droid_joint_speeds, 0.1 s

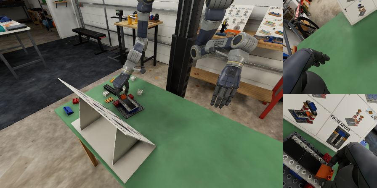R joints 25 7 -58 89 -20 -64 44, 466 -76 52, 2 -2 -100, 99 -12 2, 14, tips 19 26 124, 16 66 125, 6 45 63, -10 43 56, -22 41 51. L joints 24 -14 31 125 33 -86 -41, 288 371 165, 0 0 -100, -99 -11 0, 96, tips 15 12 123, 21 -106 124, 4 -106 125, -13 -107 122, -28 -104 102. Torso joints 661. Base. Camera 855 416 563, -58 -51 -63, -65 76 -2

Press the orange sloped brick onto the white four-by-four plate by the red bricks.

[0.00, 0.00, 0.00, 0.00, 0.00, 0.00, 0.00, 1.00, 0.000, 0.000, 0.000, 0.000, 0.000, 0.000, 0.000, 0.000, 0.000, 0.000, 0.000, 0.000, 0.000, 0.000, 0.000, 0.00, 0.00, 0.00, 0.00, 0.00, 0.00, 0.00, 0.00, 0.000, 0.000, 0.000, 0.000, 0.000, 0.000, 0.000, 0.000, 0.000, 0.000, 0.000, 0.000, 0.000, 0.000, 0.000, 0.000, 0.000, 0.000, 0.00]
